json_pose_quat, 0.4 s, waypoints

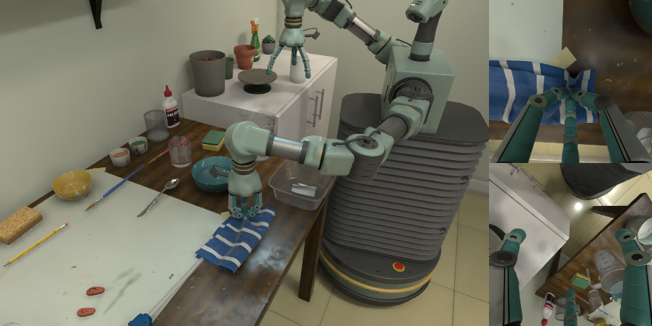R 450 46 243, 0 0 -100, 0 100 0, 142, tips 0 -82 147, 71 41 147, -71 41 147. L 459 601 23, -1 0 -100, 40 -92 0, 3, tips 0 9 148, 8 -6 148, -9 -5 148. Camera 246 1282 679, 25 -79 -57, -96 -29 -1
{"right": {"position": [0.450, 0.046, 0.243], "rotation": [0.001, 0.000, -1.000, 0.001], "gripper": 0.142, "thumb": [0.000, -0.082, 0.147], "index": [0.071, 0.041, 0.147], "middle": [-0.071, 0.041, 0.147]}, "left": {"position": [0.459, 0.601, 0.023], "rotation": [0.001, -0.979, -0.205, 0.003], "gripper": 0.003, "thumb": [0.000, 0.009, 0.148], "index": [0.008, -0.006, 0.148], "middle": [-0.009, -0.005, 0.148]}}

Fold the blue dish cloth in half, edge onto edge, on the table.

{"left": {"position": [0.458, 0.602, 0.019], "rotation": [-0.016, -0.978, -0.207, -0.039], "gripper": 0.000, "thumb": [0.000, 0.003, 0.145], "index": [0.004, -0.002, 0.145], "middle": [-0.002, -0.001, 0.145]}}
